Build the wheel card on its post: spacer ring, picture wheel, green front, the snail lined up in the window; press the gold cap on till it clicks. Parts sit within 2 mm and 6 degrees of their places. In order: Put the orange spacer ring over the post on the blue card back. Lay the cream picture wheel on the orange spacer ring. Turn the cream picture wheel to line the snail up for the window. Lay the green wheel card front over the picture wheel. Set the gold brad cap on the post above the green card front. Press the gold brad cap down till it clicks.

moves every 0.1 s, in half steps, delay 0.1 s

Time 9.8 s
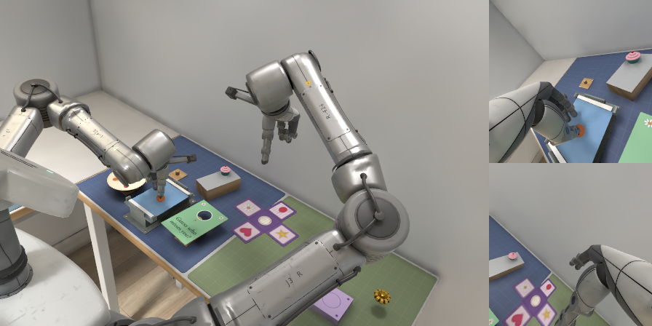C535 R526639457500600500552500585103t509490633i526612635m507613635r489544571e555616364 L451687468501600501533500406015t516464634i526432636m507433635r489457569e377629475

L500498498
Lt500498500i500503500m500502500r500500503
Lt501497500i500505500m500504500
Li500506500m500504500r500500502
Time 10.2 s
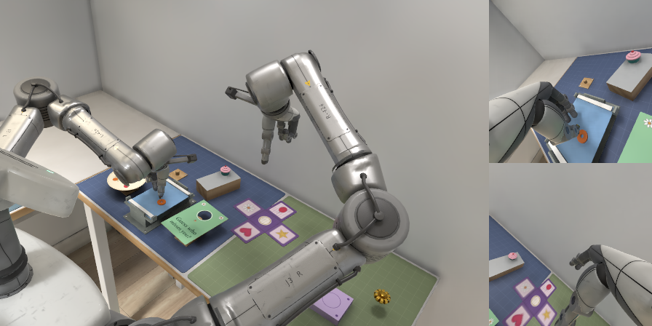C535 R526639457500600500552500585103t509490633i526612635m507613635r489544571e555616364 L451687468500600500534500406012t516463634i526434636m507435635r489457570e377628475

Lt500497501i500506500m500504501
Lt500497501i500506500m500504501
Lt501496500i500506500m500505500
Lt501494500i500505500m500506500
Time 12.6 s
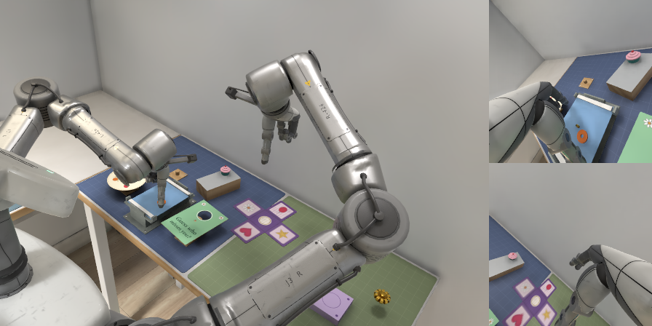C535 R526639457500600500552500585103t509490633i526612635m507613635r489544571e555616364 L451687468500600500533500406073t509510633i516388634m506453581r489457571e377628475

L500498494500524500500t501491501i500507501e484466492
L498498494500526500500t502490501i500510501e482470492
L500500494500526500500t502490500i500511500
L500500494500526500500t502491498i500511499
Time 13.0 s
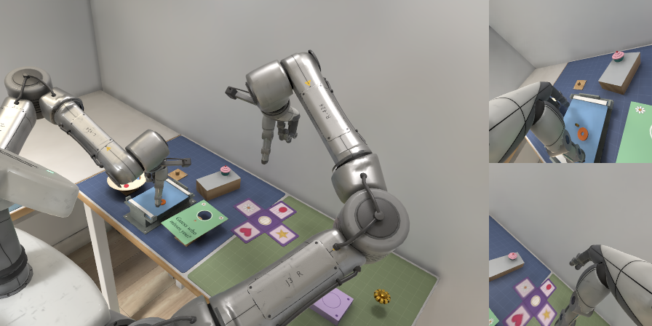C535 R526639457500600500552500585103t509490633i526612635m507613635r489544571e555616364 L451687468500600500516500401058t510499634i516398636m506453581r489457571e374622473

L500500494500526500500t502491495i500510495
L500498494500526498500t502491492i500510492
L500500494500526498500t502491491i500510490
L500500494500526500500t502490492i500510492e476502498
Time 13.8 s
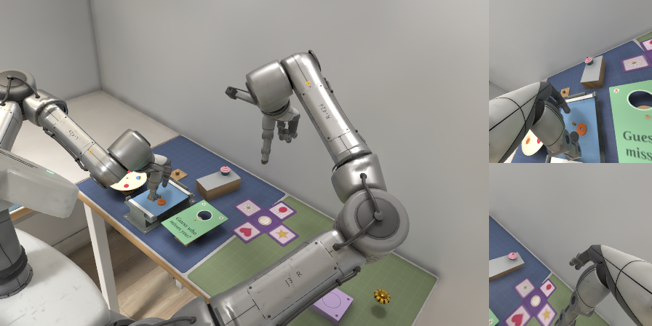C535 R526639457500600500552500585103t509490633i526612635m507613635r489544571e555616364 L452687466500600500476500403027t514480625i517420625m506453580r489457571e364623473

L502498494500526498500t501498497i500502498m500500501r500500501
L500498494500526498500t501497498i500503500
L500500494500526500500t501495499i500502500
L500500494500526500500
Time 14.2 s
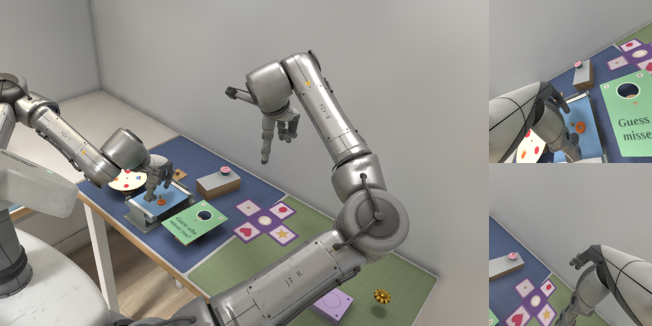C535 R526639457500600500552500585103t509490633i526612635m507613635r489544571e555616364 L452687465500600501458501409026t515480622i517422624m506453580r489457571e358625472

L502498494498526500500
L502498494498526498500t500497500
L500500494500524498500t500499500i500502500m500500499r500500499
L500500494500520500500i500501500r500500499
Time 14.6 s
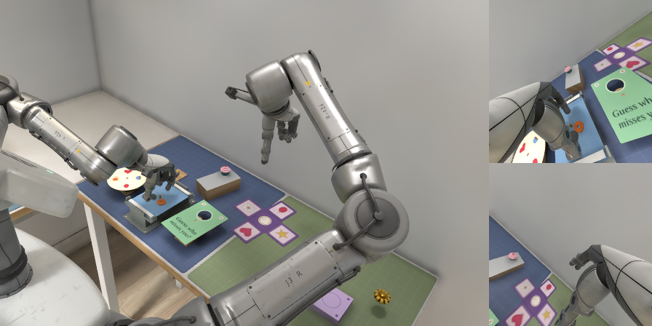C535 R526639457500600500552500585103t509490633i526612635m507613635r489544571e555616364 L453687464500600500441500419022t515476622i517423623m506453581r489457571e353626472

L500498496500510500500t500499500i500501500
L500498498i500499500r500500501
Lm500500501r500500501
Lt500499500
hold
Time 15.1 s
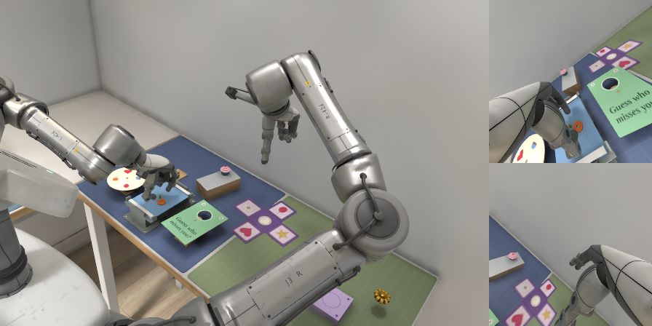C535 R526639457500600500552500585103t509490633i526612635m507613635r489544571e555616364 L453687464500600500436500423020t515475622i517424624m506453580r489457572e351627471

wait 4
L498512498
L498526498t500498500i500502500
L498530498t501495500i501505500
L498526498t501495500
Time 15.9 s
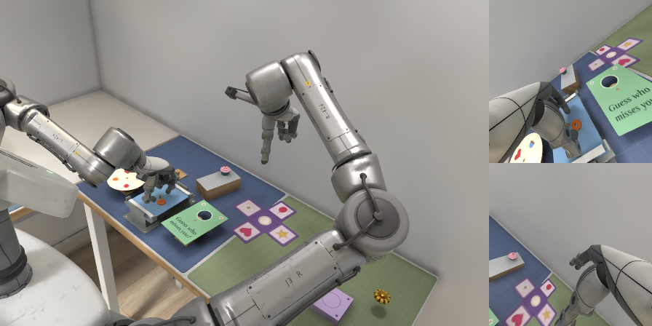C535 R526639457500600500552500585103t509490633i526612635m507613635r489544571e555616364 L453690464500600500436500423020t516474622i517424624m506453580r489457572e351629472

Lt501495500i501505500
L500502496t501495500i500505500
Lt501495500i500505500
Lt501495500i500505500
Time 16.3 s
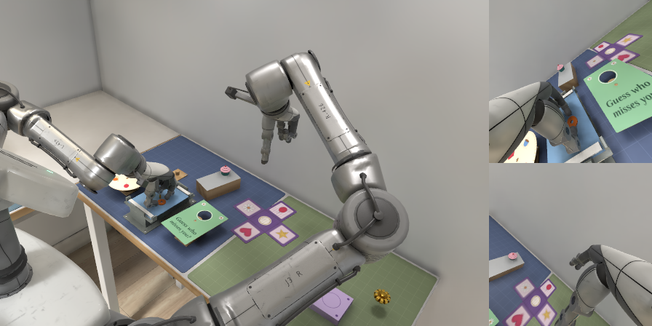C535 R526639457500600500552500585103t509490633i526612635m507613635r489544571e555616364 L453694464500600500436500423011t517468622i518430624m506453580r489457572e351631472

Lt501495500i501505500
Lt500499500i500501500
Lt500497498i500503498m500500499r500500499
Lt501495498i501505498m500500496r500500497
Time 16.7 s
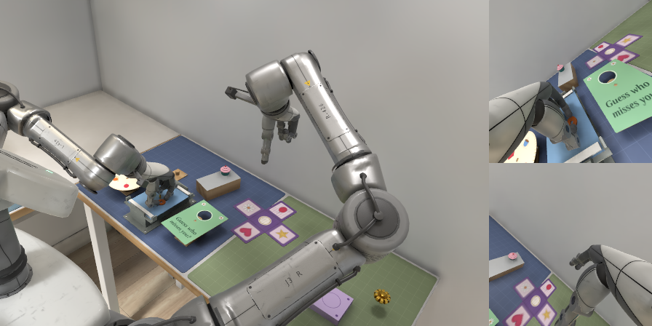C535 R526639457500600500552500585103t509490633i526612635m507613635r489544571e555616364 L453694463500600500436500423006t517465623i519433624m506453580r489457572e351631472

Li501505498
Lt501494498m500500496r500500497
Lm500500497r500500497
Lm500500497r500500497
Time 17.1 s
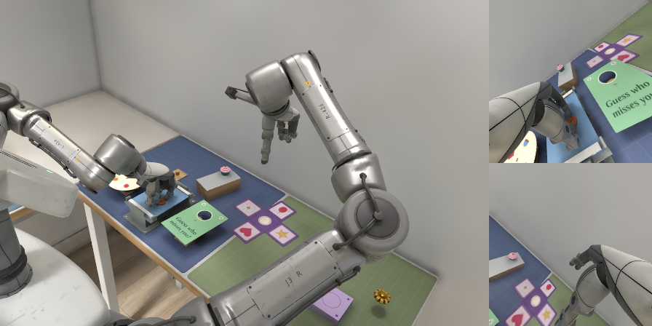C535 R526639457500600500552500585103t509490633i526612635m507613635r489544571e555616364 L453694463500600500436500423006t517465622i519433624m507453576r489457569e351631472

Lm500500497r500500497
Lm500500497r500499497
L500500500t500496499i500504498m500499497
Lm500499499r500498499
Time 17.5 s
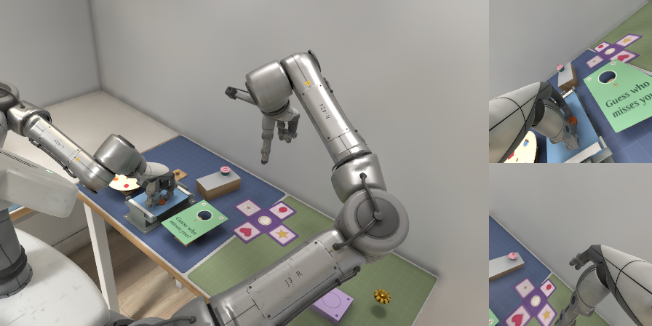C535 R526639457500600500552500585103t509490633i526612635m507613635r489544571e555616364 L453694463500600500436500423006t517465622i519433624m507453573r489456565e351631472

Li500503499m500499501r500499500
Lr500500501
Lm500500502
hold
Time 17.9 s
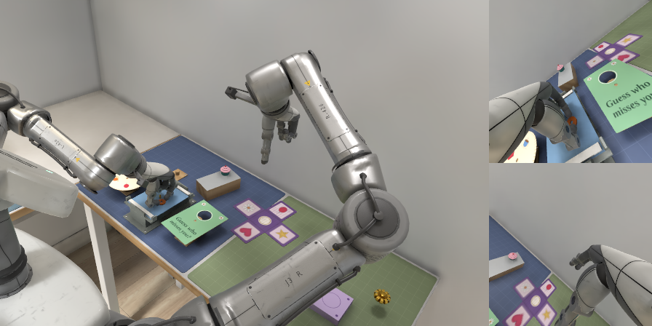C535 R526639457500600500552500585103t509490633i526612635m507613635r489544571e555616364 L453694464500600500436500423007t517465622i518433624m507452572r489455564e351631472

L500496498
L500488498
L500480498
L498474498
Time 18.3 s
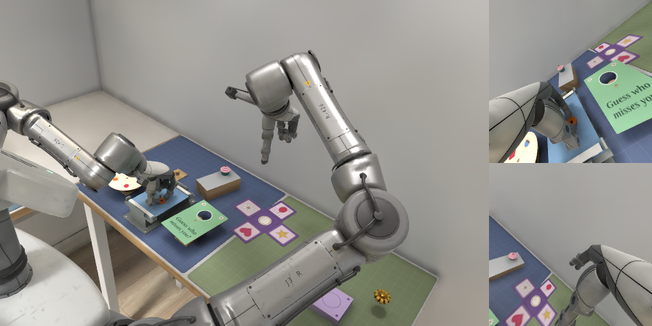C535 R526639457500600500552500585103t509490633i526612635m507613635r489544571e555616364 L453693464500600500436500423006t517465622i518432624m507452573r489455565e351631472

L498474498
L500480498
L496490508
L490494526
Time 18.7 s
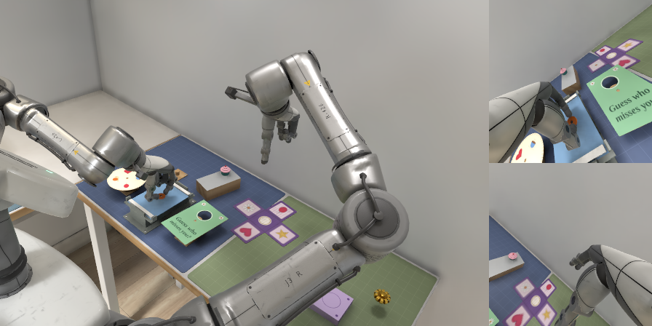C535 R526639457500600500552500585103t509490633i526612635m507613635r489544571e555616364 L453688464500600500436500423006t517465622i518432624m507452573r489455565e351628471

L488496530
hold
hold
hold
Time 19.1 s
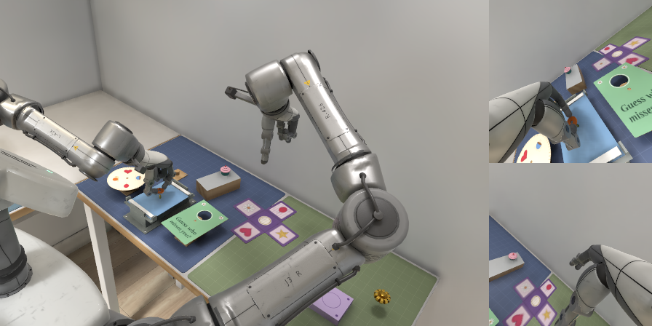C535 R526639457500600500552500585103t509490633i526612635m507613635r489544571e555616364 L451688469500600500436500423006t517465622i518432624m507452573r489455565e347628470

L500500498
hold
hold
L500498498
hold
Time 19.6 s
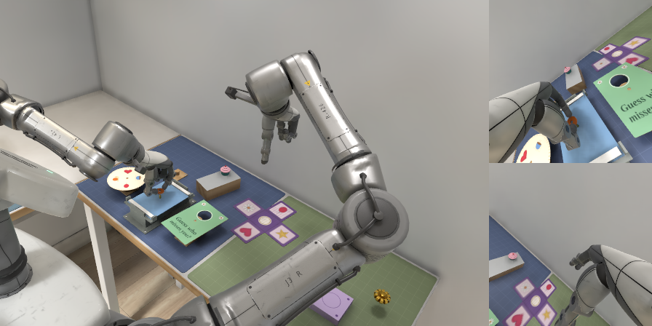C535 R526639457500600500552500585103t509490633i526612635m507613635r489544571e555616364 L451688469500600500436500423006t517465622i518432624m507452573r489455565e347628470

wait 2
L500504498e506496500
L500510496e504502502
L500512496
L500512498
L500512498
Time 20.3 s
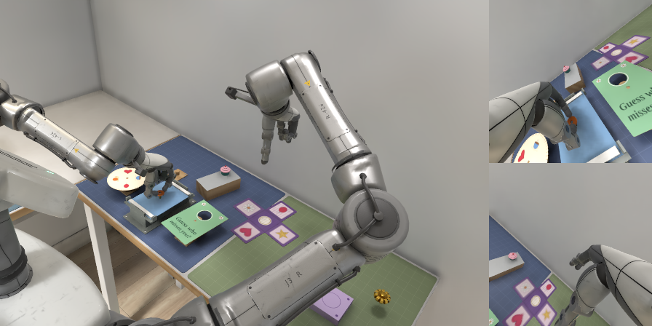C535 R526639457500600500552500585103t509490633i526612635m507613635r489544571e555616364 L451690468500600500436500423006t517465622i518432624m507452573r489455565e347628470

L500512498t500498500
L500510498t500499500i500501500
L498508498t500501500i500499500
L498504498
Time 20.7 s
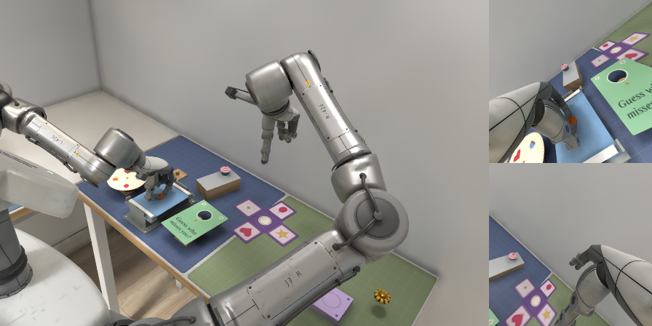C535 R526639457500600500552500585103t509490633i526612635m507613635r489544571e555616364 L451693468500600500436500423007t517465623i518433624m507452573r489455565e348630471

Lt500502500i500498500
L500500498t499505500i499496500m500500502r500501503
L500498498t499507500i499494500m500501505r500501505
L500488498i499496500m500501505r500501505
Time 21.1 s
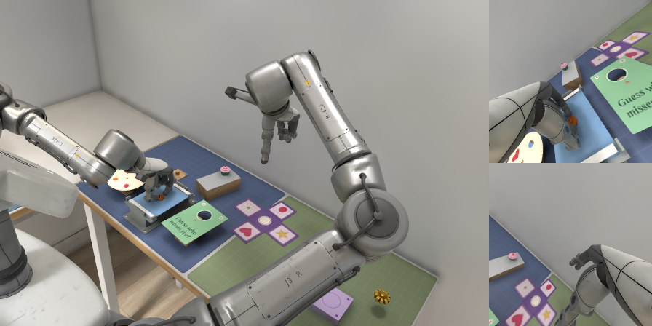C535 R526639457500600500552500585103t509490633i526612635m507613635r489544571e555616364 L451694468500600500436500423010t517467623i518430624m507452574r489456565e348631471

L500478498m500500504r500500504
L500466498m500500502
L500458498m500500502
L500470498m500500501
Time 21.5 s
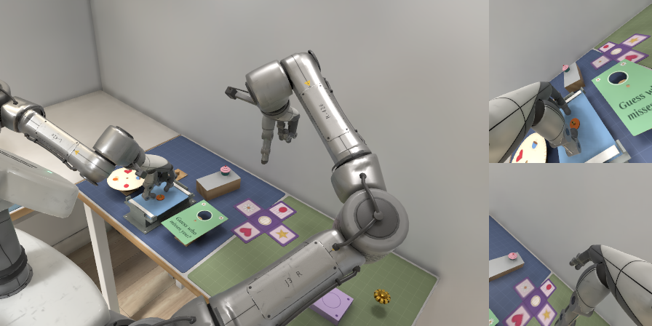C535 R526639457500600500552500585103t509490633i526612635m507613635r489544571e555616364 L451690468500600500436500423017t516473623i517426624m507453579r489456571e347628470

hold
hold
hold
Lt500500501i500498501m500500501
Lt498506506i500490507m499499512
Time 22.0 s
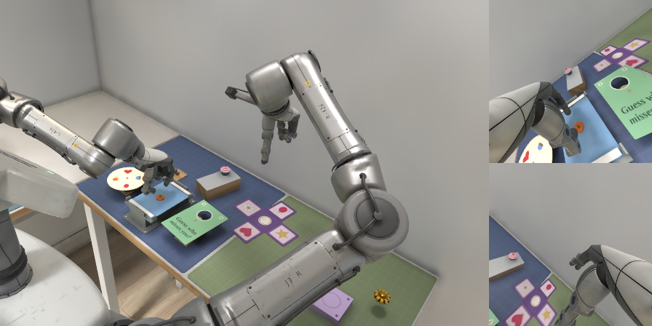C535 R526639457500600500552500585103t509490633i526612635m507613635r489544571e555616364 L451686468500600500436500423017t516473622i517426624m507453580r489456571e347626470

Lt496519512i503477512m498487535
Lt494532510i504470510m499456551
Lt495529505i506474504m499443543
Lt497519499i506486499m502448520
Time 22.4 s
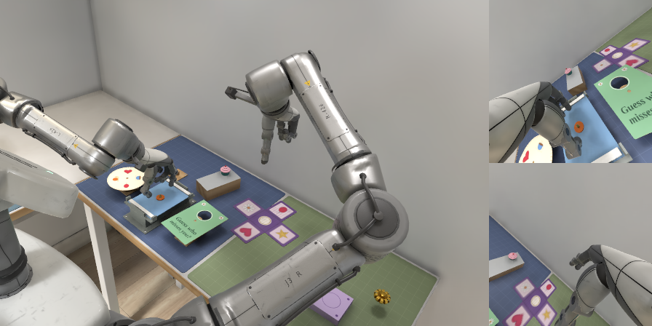C535 R526639457500600500552500585103t509490633i526612635m507613635r489544571e555616364 L451686468500600500436500423051t512490634i519403636m505442615r489456571e347626470

Lt499509498i505494498m502471503
Lm502487499
Li501496499
L498490498m500498500
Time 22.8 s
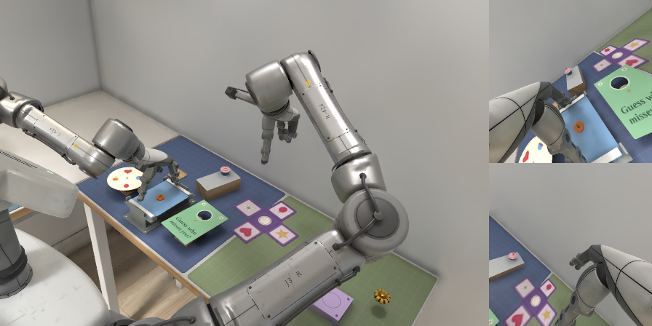C535 R526639457500600500552500585103t509490633i526612635m507613635r489544571e555616364 L451686468500600500436500423102t509509633i525392636m507390635r489456571e347626470

L498474498
L494470502496496500500t501494501i500501500m500504500
L486484510488486500500t501491501i500506500m500508500
L478494518482478500500t502489500i500509500m500511500
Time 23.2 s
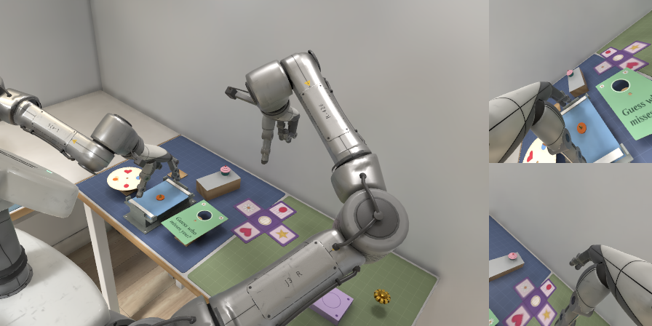C535 R526639457500600500552500585103t509490633i526612635m507613635r489544571e555616364 L450682469500600499436499423104t509509633i526389635m507388635r489456571e346624469

L474498522480474500500t502490500i500508499m500511500
L472500524480474500500t502490500i500508499m500511500e484488490
L470500522480474500500t502490500i500509500m500511500
L470498522480474500500t502489500i500510500m500511500
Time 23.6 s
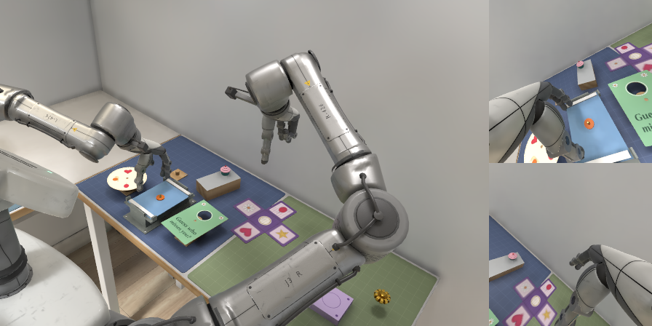C535 R526639457500600500552500585103t509490633i526612635m507613635r489544571e555616364 L445682473502599484451487414079t511496634i525400635m507402635r489456571e342622467

L472498522480474500500t502489500i500510500m500511500
L472500522480474502500t502490500i500511500m500511500
L472500522480474502500t501491500i500511500m500511500
L472500522480474500500t501491500i500511500m500511500
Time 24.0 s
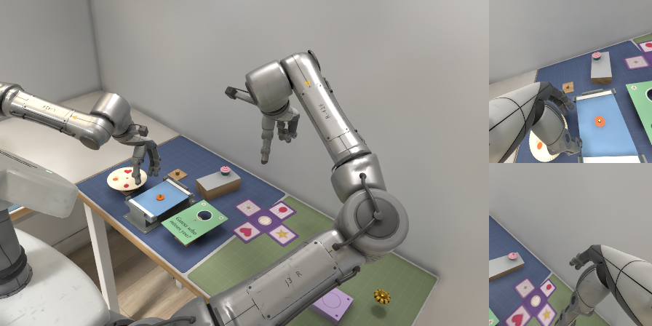C535 R526639457500600500552500585103t509490633i526612635m507613635r489544571e555616364 L439682477506595470469473409053t513483634i525413635m507415635r489456571e338621465

L470500522480474500500t501491500i500511500m500511500
L470500520480474500500t501491500i500511500m500511500
L472500520480474502500t501491500i500511500m500505500
L472500522480472502500t501496500i500505500m500505500
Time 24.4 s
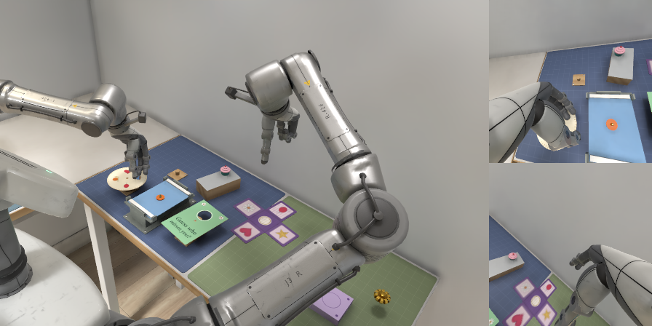C535 R526639457500600500552500585103t509490633i526612635m507613635r489544571e555616364 L433683482514589457487459410028t515472634i525426635m507429635r489456571e334621463

L472500522482472500500t500497500i500504500
L470500520482474500500t500497500
L470500520480476500500t500497499i500503499m500501499
L470500520480474500500t500500501i500501500m500501500
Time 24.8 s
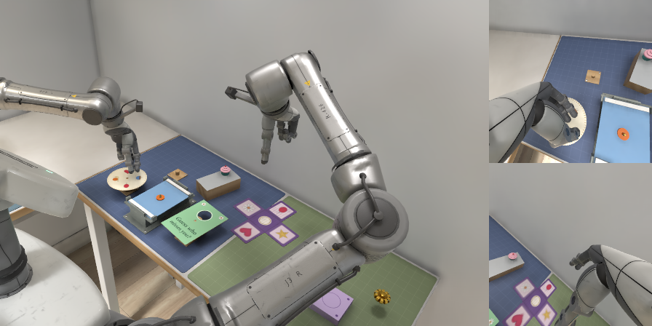C535 R526639457500600500552500585103t509490633i526612635m507613635r489544571e555616364 L427683487523582448505446416018t516467634i525433636m507434635r489456571e331621461

L472500520480474502500t499500500
L474502518480474502500t500496500i500502500m500502500r500500499
L474502516480474500500t500499500i500499500m500499500r500500501
L474502516480474500500i500499500m500499500
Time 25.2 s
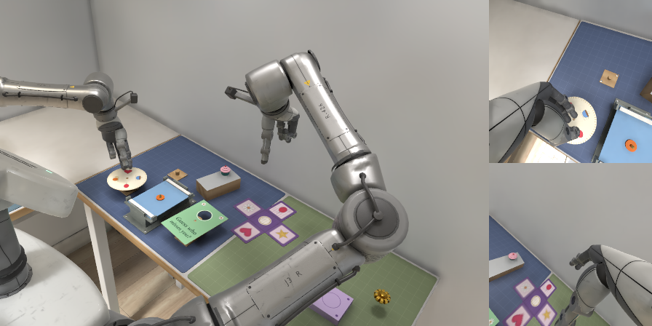C535 R526639457500600500552500585103t509490633i526612635m507613635r489544571e555616364 L422683491534574441520433428015t516465634i525435635m507435635r489456571e329622460

L474502514480474500500r500500501e500498500
L476504514480474500500
L478502514480474500500
L472506516480474500500
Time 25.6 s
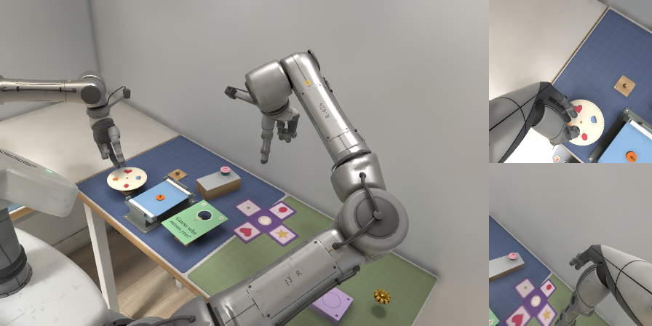C535 R526639457500600500552500585103t509490633i526612635m507613635r489544571e555616364 L417683494545565439531424442015t516465634i525434635m507434635r489456572e328622460

L462510524484474494500
L458514526488474490500
L464516522490478490500
L478512512492486494500
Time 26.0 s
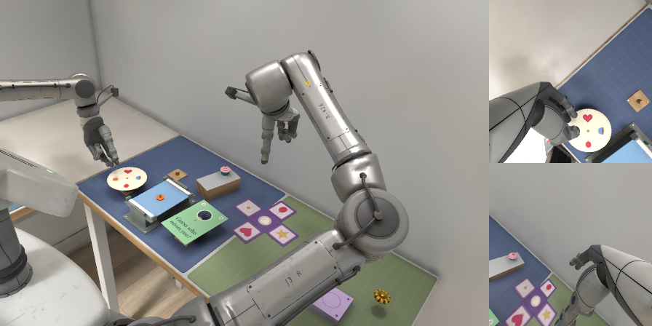C535 R526639457500600500552500585103t509490633i526612635m507613635r489544571e555616364 L410686500561554441538416462015t516465634i525434635m507434635r489456572e324624458

L492504504
L498498498500498500500
hold
hold
